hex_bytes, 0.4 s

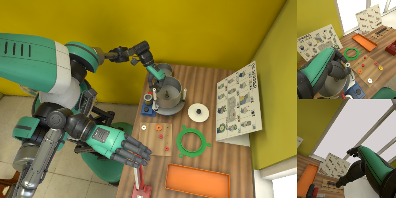R -92 558 148, 46 87 -19, 80 -50 -33, 96, tips 15 -12 123, 21 106 124, 4 106 125, -13 107 122, -28 104 102. L -34 820 523, -18 90 -39, -90 1 43, 3, tips 15 -34 124, 16 -59 125, 7 -45 63, -10 -42 56, -22 -41 51. Base. Camera 1129, -7 86 50, 100 8 0

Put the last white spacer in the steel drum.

8008008008008008000008008008008008008008008008008008008008008008007D17FD867800800800FE6800800800800800800800800800800800800800800800800800800
